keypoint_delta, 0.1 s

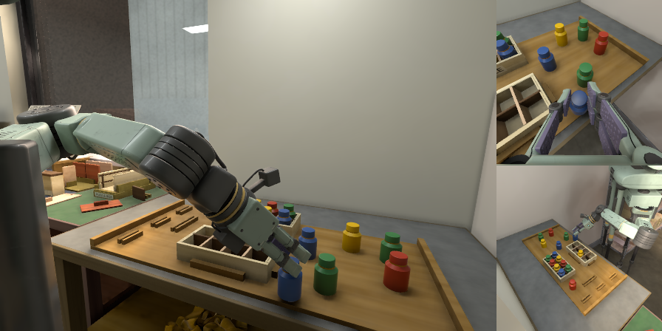R 72 220 401, 64 68 36, 50 -1 -87, 27. Base. Camera 310, 0 17 99, 100 -2 0

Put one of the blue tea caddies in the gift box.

R498474502513500477486500524 B500500500
